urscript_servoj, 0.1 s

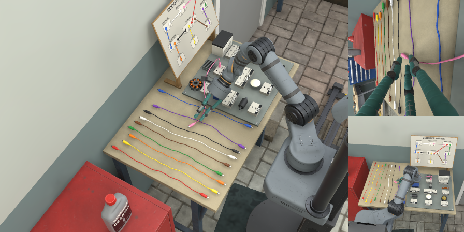R joints 59 -39 52 104 57 57 46, 579 -69 30, 30 66 -69, 65 -67 -35, 24. Torso joints 771. Base. Camera 2 911 1653, 34 -46 -82, -85 -52 -6
servoj([1.0287, -0.6759, 0.9098, 1.8210, 0.9955, 0.9988, 0.8023])
rq_move(207)
set_torso([0.771])
set_base([0.000, 0.000, 0.0000])

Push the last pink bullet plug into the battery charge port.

servoj([1.0270, -0.7133, 0.9307, 1.8153, 1.0393, 0.9788, 0.8055])
set_torso([0.770])
set_base([0.000, 0.000, -0.0003])
